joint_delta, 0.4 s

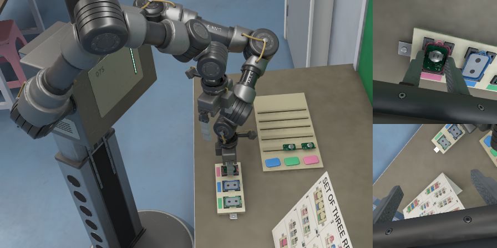R joints 143 -8 -131 102 -32 42 -157, 457 8 421, 0 0 -100, 0 100 0, 110. L joints 71 26 -111 111 -68 -26 24, 383 177 32, 0 -1 -100, 51 -86 0, 34. Torso joints 843. Camera 986 -834 1349, -44 59 -68, 85 52 -11

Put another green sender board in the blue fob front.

L503500501505497501505513
